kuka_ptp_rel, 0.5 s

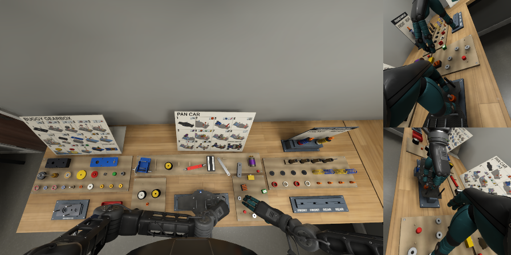R joints -34 95 -58 127 -87 -24 117, 82 -312 109, 1 1 -100, 57 82 1, 96, tips 15 -12 123, 21 106 124, 4 106 125, -13 107 122. L joints 7 16 -96 102 -17 -55 38, 79 -143 54, 1 -1 -100, -42 91 -1, 15, tips 15 -25 124, 15 -68 125, 7 -43 72, -10 -40 65. Torso joints 657. Base. Head 0 69. Camera 216 0 887, 36 0 -93, 0 -100 0

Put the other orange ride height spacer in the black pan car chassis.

L: PTP_REL {A1 0.91, A2 0.55, A3 -0.47, A4 5.56, A5 1.36, A6 -4.83, A7 -1.16}
L: GRIP(13.1)
L: SET_thumb({thumb_x 0.0, thumb_y -1.0, thumb_z 0.0})
L: SET_index({index_x 0.5, index_y 1.3, index_z -0.2})
L: SET_middle({middle_x -0.9, middle_y -0.8, middle_z 1.0})
